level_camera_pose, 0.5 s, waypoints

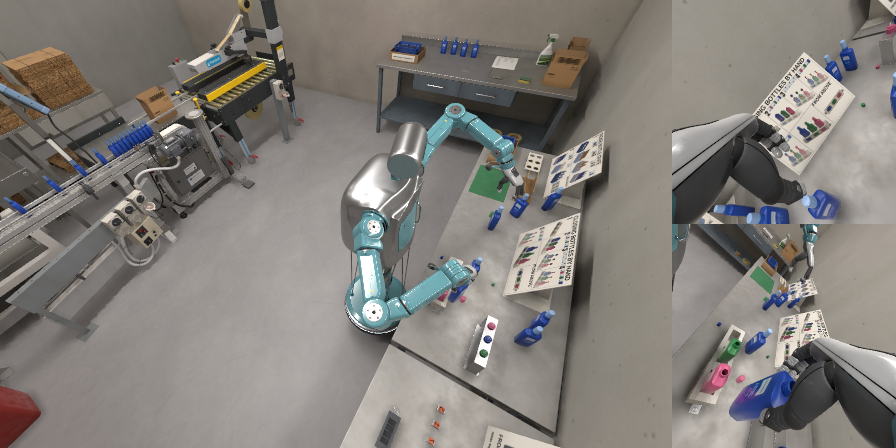R 406 1006 499, 7 99 -8, 82 0 58, 55, tips 15 11 124, 22 81 125, 4 81 126. L 744 999 961, 0 100 0, -68 0 73, 48, tips 15 -15 124, 21 -78 125, 4 -78 125. Base. Camera 1308, -6 77 63, 100 7 0
R602752375507599492582500558055t500500500i500500500m500500500 L686750490500600500432500573048t500500500i500500500m500500500 B500500500

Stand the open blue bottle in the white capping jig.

R620757420510599494560499580040t501517498i500489499m500493499
